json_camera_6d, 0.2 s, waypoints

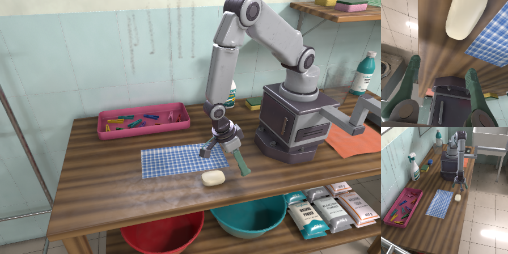R 145 102 812, 38 69 62, -31 -53 79, 98. Camera 622, 0 -82 -57
{"arm": {"position": [0.145, 0.102, 0.812], "rotation": [-0.871, 0.492, -0.008, -0.309, -0.535, 0.786], "gripper": 0.098}}

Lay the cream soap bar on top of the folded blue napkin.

{"arm": {"position": [0.123, 0.109, 0.810], "rotation": [-0.870, 0.492, -0.008, -0.309, -0.534, 0.787], "gripper": 0.094}}
